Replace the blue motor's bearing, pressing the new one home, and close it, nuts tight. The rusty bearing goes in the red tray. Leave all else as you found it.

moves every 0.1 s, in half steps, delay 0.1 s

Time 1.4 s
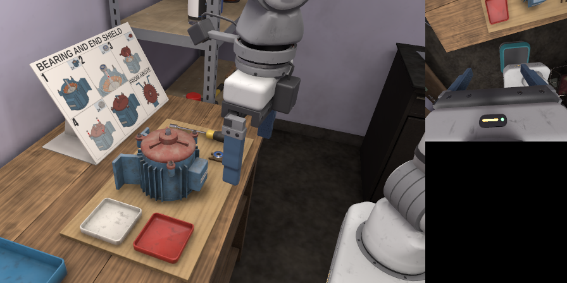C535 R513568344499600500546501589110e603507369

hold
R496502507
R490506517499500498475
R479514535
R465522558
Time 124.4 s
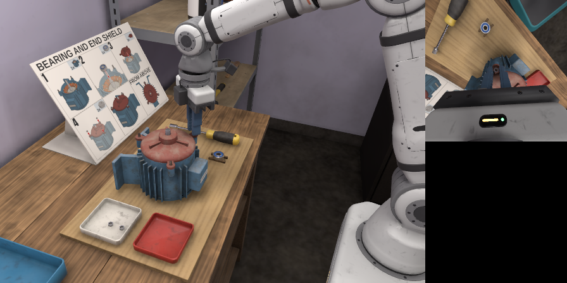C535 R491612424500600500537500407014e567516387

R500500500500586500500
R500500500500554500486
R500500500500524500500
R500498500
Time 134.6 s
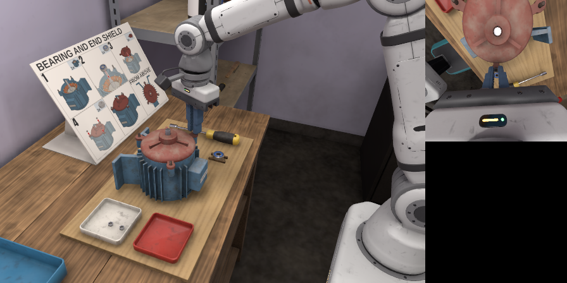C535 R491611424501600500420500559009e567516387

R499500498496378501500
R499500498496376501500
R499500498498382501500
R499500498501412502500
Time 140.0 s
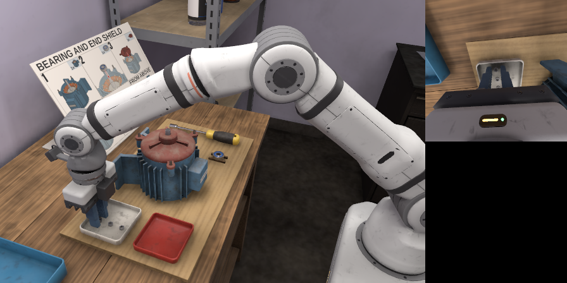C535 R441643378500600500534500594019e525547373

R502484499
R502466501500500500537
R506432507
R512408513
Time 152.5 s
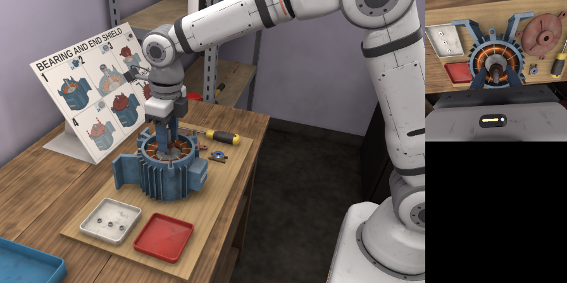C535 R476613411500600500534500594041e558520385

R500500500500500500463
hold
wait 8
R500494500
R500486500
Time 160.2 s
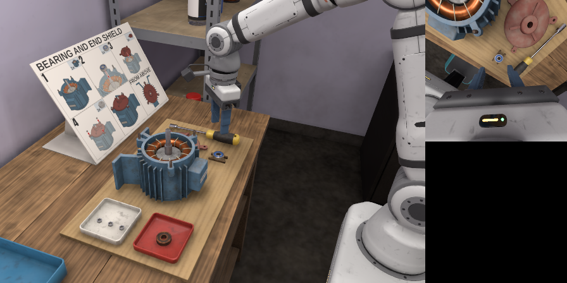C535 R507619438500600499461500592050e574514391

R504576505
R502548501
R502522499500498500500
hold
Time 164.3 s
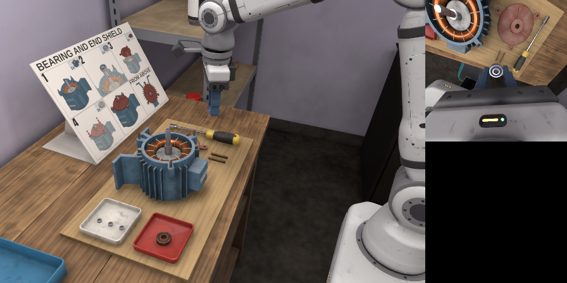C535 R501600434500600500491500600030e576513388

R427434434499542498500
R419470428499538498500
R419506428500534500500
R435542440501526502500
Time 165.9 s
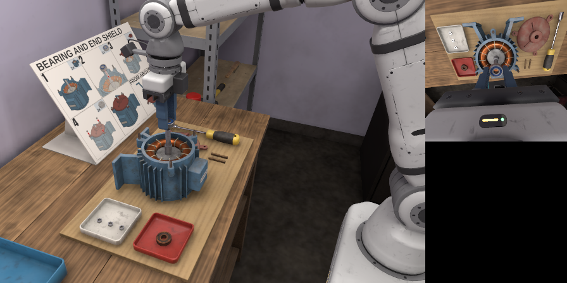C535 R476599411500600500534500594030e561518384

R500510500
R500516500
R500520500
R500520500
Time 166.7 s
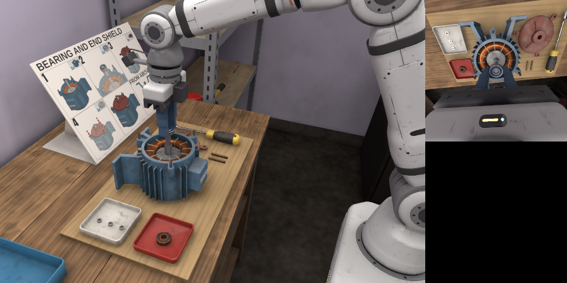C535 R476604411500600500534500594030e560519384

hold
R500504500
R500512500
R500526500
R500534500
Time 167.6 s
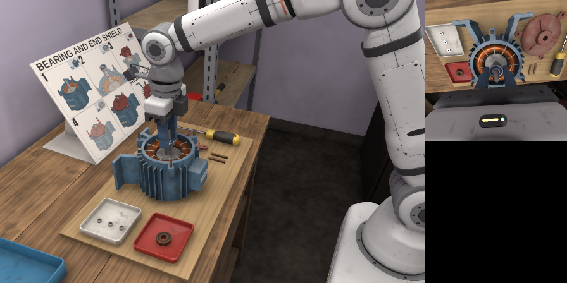C535 R476613411500600500534500594030e558520385

hold
hold
R500504500500500500510
R500504500500500500508
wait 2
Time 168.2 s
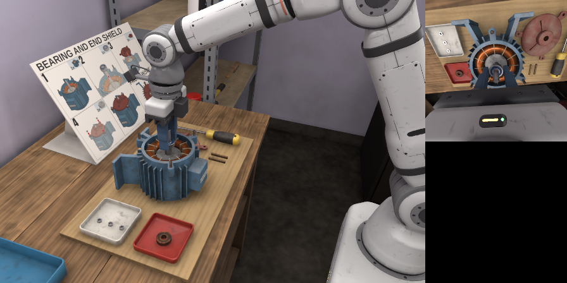C535 R476613411500600500534500594037e558520385

R500496500
R500494500
R500490500
R502486499
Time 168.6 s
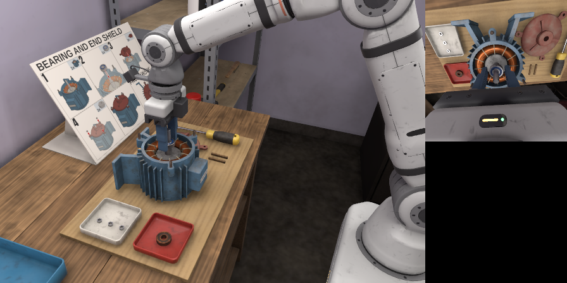C535 R476613411500600500534500594038e558520385

R502484499
R500488500
hold
R500498500
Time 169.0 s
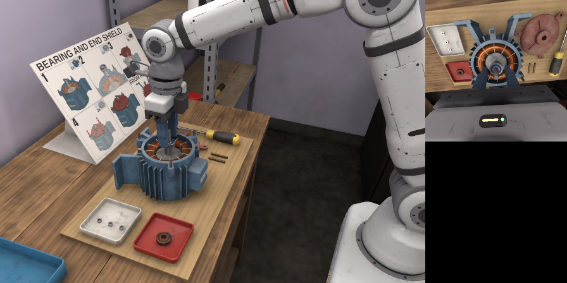C535 R476610411500600500534500594038e559520384

R500498500500500500476
hold
R500500500
hold
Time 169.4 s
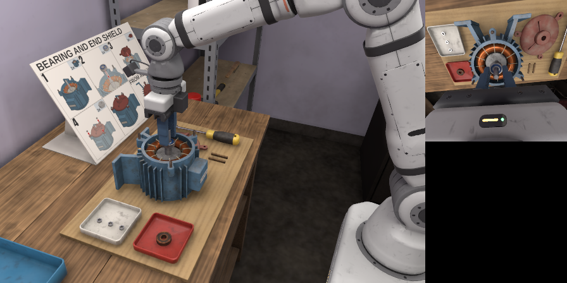C535 R476610411500600500534500594023e559520384

hold
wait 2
R502502499
R502504499
R500510500
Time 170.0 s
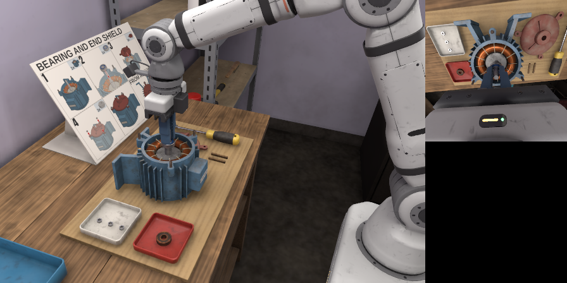C535 R476610411500600500534500594014e559520384

R500514500
R500520500
R500528500
R500530500
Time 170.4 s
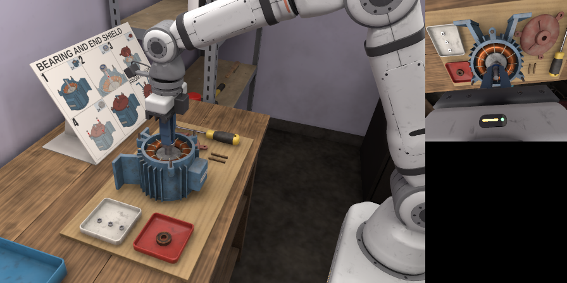C535 R476611411499600500534500594014e559520385

R500530500
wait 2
R500526500
R500522500
R500514500
R500504500
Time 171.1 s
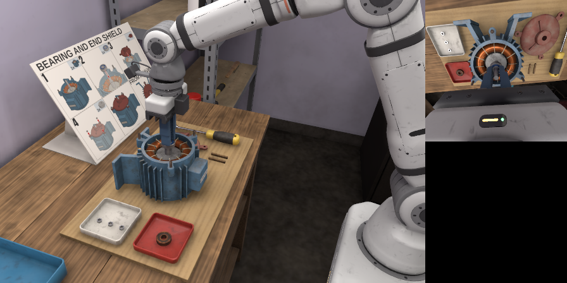C535 R476611411499600500534500594014e559520384

R500500500
R498496501500500500524
hold
R500498500
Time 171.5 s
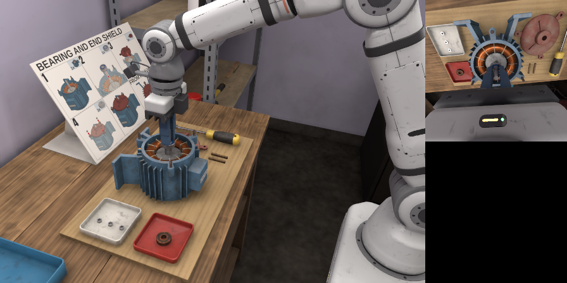C535 R476611411500600500534500594017e559520384

hold
hold
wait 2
R500502500
R500504500
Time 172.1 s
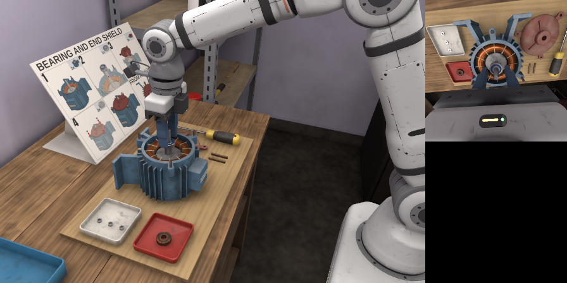C535 R476611411500600500534500594038e559520384

R500508500
R500510500
R500510500
hold
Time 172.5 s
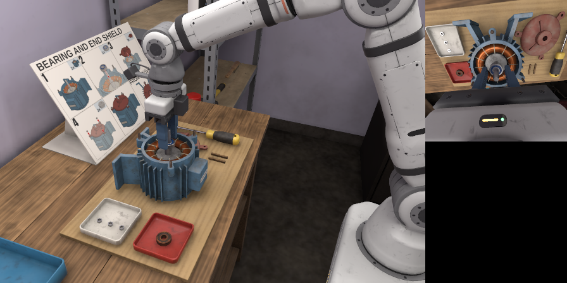C535 R476612411500600500534500594038e558520385

R502502499
R502500499500500500462
hold
R500500500
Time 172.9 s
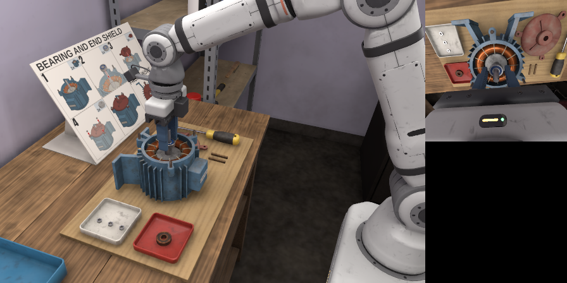C535 R476613411500600500534500594038e558520385

hold
hold
hold
hold
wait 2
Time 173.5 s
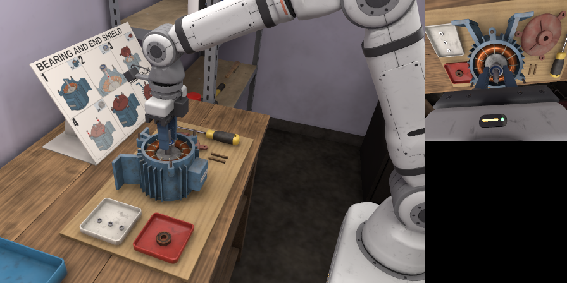C535 R476613411500600500534500594030e558520385

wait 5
R500498500
hold
R500496500
hold
hold
R500496500500500500512
hold
hold
hold
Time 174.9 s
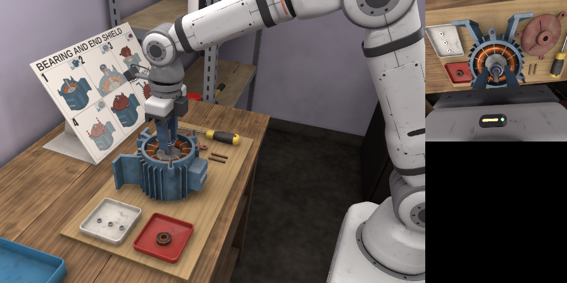C535 R476612411500600500534500594041e558520385

hold
hold
R500486500
R500470500
R500442500
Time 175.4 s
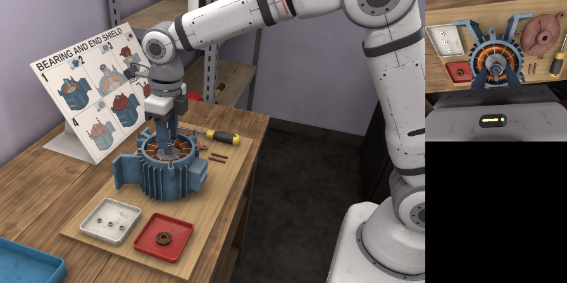C535 R476611411500600500534500594042e558520385

R501420502500500500514
R501408512500502500500
R501416527500506500500
R501446548500516500500
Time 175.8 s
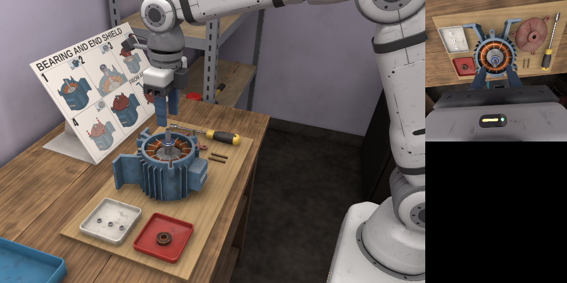C535 R477594413500600500535500594050e562518384

R504484563500526500500
R505528582499538498500
R505558590500548500500
R504580588500556500500
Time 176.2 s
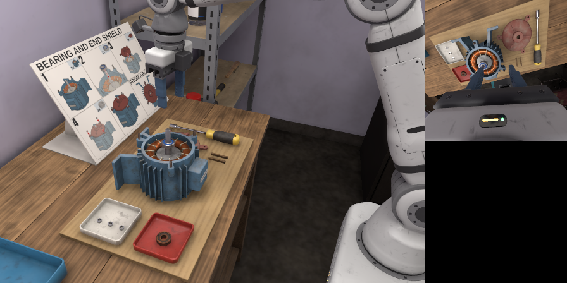C535 R477593427500600500555500584056e561519388

R506588579502558499500
R506596571502552499500
R504598565502544499500
R505594553500532500500
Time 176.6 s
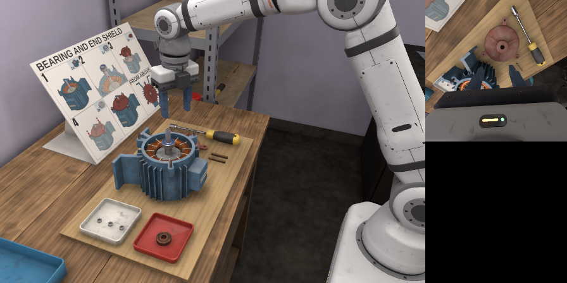C535 R478612443500600500582500557056e555525398

R503586539500520500500
R502564520502510501500
R500540508
R502516501
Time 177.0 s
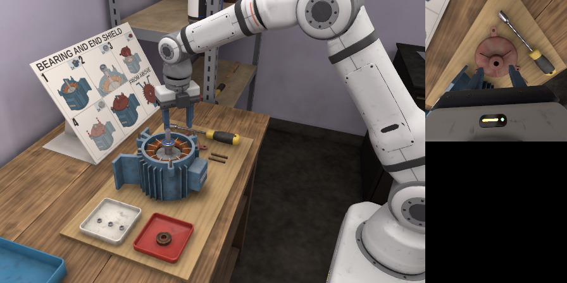C535 R479628451500600500589500545056e550532405

hold
hold
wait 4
R498502501
R498508501
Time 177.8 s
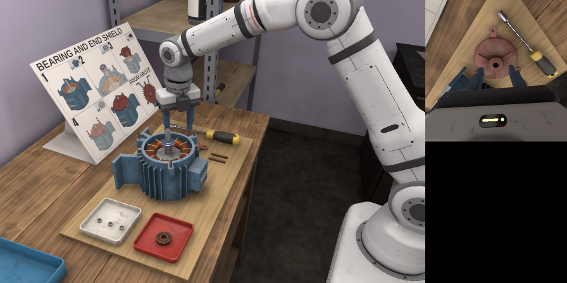C535 R479630451500600500589500545056e549532405

R500520500
R500528500
R499534502
R499532502
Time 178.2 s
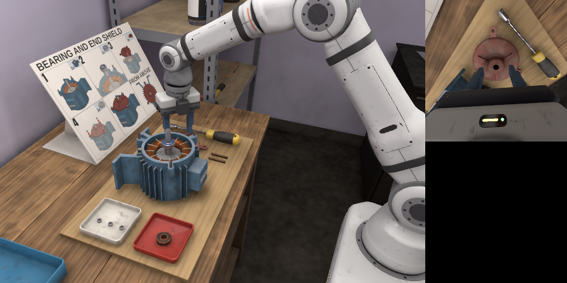C535 R479633451500600500589500545056e548533406

R501524502
R500512500
hold
hold
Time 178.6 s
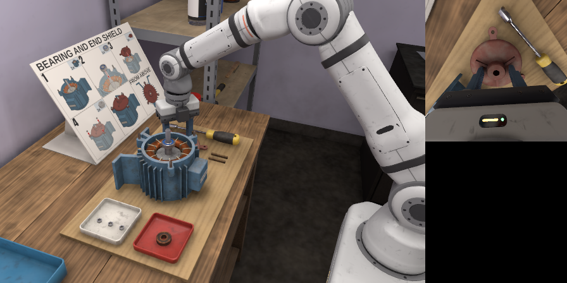C535 R478638451500600500589500545056e547535407

R500500500500500500460
R500500500500500500460
R500500500500500500460
R502500499500500500460
R500500500500500500460
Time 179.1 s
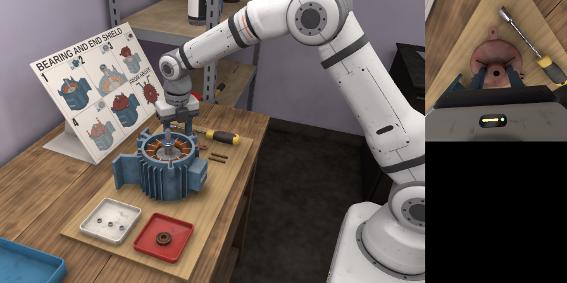C535 R478638451500600500589500545047e546535407

R498500501500500500490
R498500501500500500490
R498500501500500500490
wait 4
R499486502
R499468502
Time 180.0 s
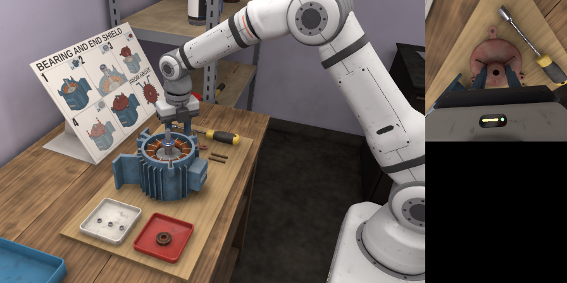C535 R478638451500600500589500545042e546535407

R500432500
R500398500
R500370500
R500368500
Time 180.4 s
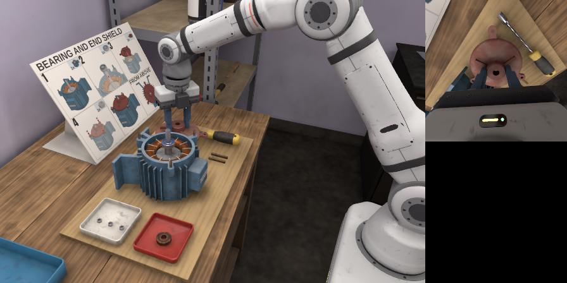C535 R478625451501600500589500545042e549532405

R499368498
R499372496501496502500
R497372490501488502500
R499374482500478500500
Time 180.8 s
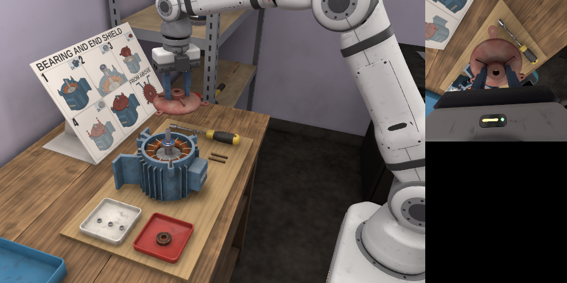C535 R478599451500600500588500547042e555527402

R498380465500466500500
R498392449501454502500
R497426424501446502500
R498466405500444500500
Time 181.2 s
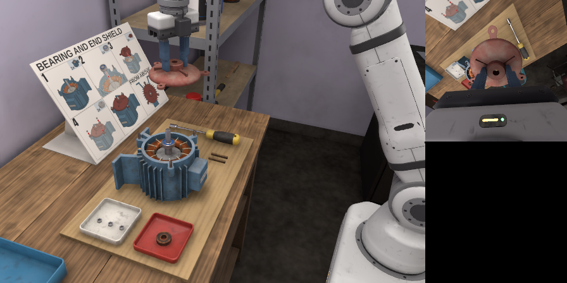C535 R478577442500600500572500569042e558523397

R496512397500446500500
R496540399498452501500
R498558407498464501500
R500560421500476500500
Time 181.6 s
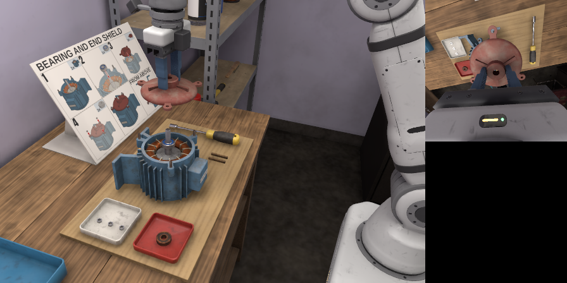C535 R476584419500600500540500592042e563518386

R501548446500488500500
R501528468500496500500
R501510487
R501498496
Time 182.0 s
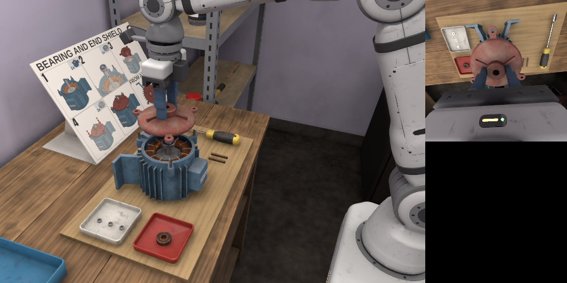C535 R476593411500600500534500594042e563517383

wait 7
R502490499
R504490499
hold
hold
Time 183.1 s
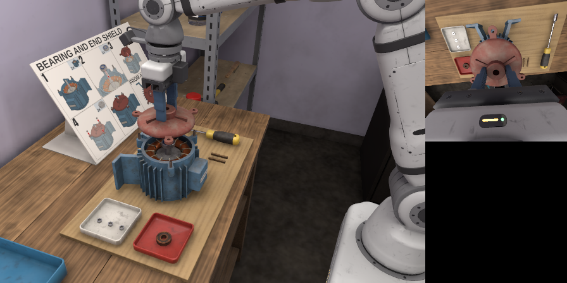C535 R476593411500600500534500594042e563517383

hold
R502494499
R502500499500498500500
R504508499
R504516499
